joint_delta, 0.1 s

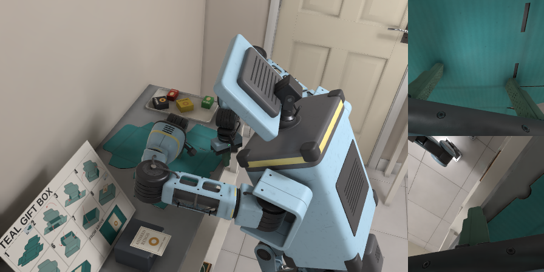R joints 136 26 -104 130 -80 75 -45, 329 -73 873, -7 -1 -100, 57 82 -5, 0. L joints 127 22 -98 101 83 -78 63, 521 39 876, 20 -7 -98, 31 95 0, 100. Torso joints 351. Base. Camera -81 1048 1975, 32 -70 -63, -89 -45 5

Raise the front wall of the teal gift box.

R495500495494496499493500 L486498490493493510497501 T499 B500500500
